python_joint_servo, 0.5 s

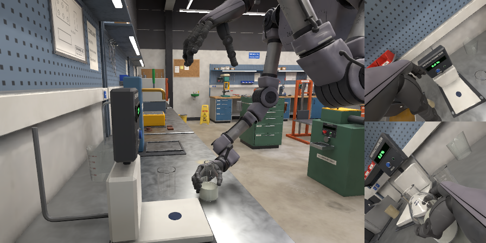R joints 4 -5 47 117 -42 -57, 425 18 66, 23 95 -23, 97 -23 0, 50, tips 15 11 124, 23 75 125, 5 77 125, -14 81 121, -36 84 109. L joints 27 16 127 -162 115 -169, 480 197 469, 0 0 -100, -100 0 0, 96, tips 15 12 123, 26 -105 124, 5 -106 125, -16 -106 122, -40 -102 103. Torso joints 721. Base. Camera 649 722 414, -18 -97 -17, -98 18 0
right.servo_j([0.067, -0.080, 0.823, 2.047, -0.737, -0.987])
right.gripper.move(0.050)
right.move_thumb(0.015, 0.011, 0.124)
right.move_index(0.023, 0.075, 0.125)
right.move_middle(0.005, 0.077, 0.125)
right.move_ring(-0.014, 0.081, 0.121)
right.move_little(-0.036, 0.084, 0.109)
left.servo_j([0.474, 0.282, 2.209, -2.833, 2.010, -2.957])
left.gripper.move(0.096)
left.move_thumb(0.015, 0.012, 0.123)
left.move_index(0.026, -0.105, 0.124)
left.move_middle(0.005, -0.106, 0.125)
left.move_ring(-0.016, -0.106, 0.122)
left.move_little(-0.040, -0.102, 0.103)
torso.move(0.721)
base.move(0.000, 0.000, 0.000)

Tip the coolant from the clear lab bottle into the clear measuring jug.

right.servo_j([-0.087, -0.111, 1.226, 1.736, -0.640, -0.620])
right.gripper.move(0.034)
right.move_thumb(0.019, 0.049, 0.115)
right.move_index(0.021, 0.051, 0.119)
right.move_middle(0.005, 0.063, 0.121)
right.move_ring(-0.013, 0.074, 0.120)
right.move_little(-0.036, 0.083, 0.110)
